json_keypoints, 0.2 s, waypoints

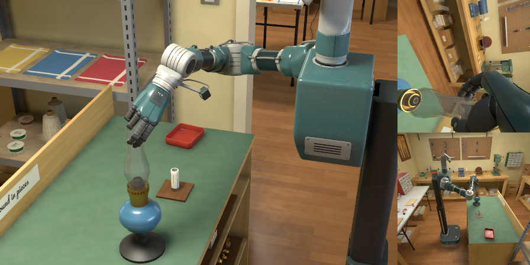R 509 98 367, 57 10 -81, -18 98 -1, 38, tips 15 18 124, 24 71 125, 6 71 125, -10 40 65, -21 39 59. Base. Camera -16 1262 1084, 26 -83 -49, -96 -29 -1
{"arm": {"points": [440.3, 85.9, 464.4, 514.3, 69.2, 367.0, 503.8, 126.0, 366.5], "thumb": [15.2, 18.0, 124.2], "index": [23.8, 70.6, 125.5], "middle": [5.9, 71.0, 125.1], "ring": [-9.9, 39.9, 65.4], "little": [-21.2, 39.0, 58.8]}, "base": [0.0, 0.0, 0.000]}

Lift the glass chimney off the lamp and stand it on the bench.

{"arm": {"points": [440.4, 85.2, 465.2, 513.0, 76.2, 367.8, 505.4, 117.5, 367.4], "thumb": [16.3, 30.1, 122.5], "index": [23.3, 65.1, 124.5], "middle": [5.9, 66.5, 124.1], "ring": [-9.9, 39.9, 62.4], "little": [-20.6, 38.9, 56.4]}, "base": [-0.1, -0.2, 0.000]}
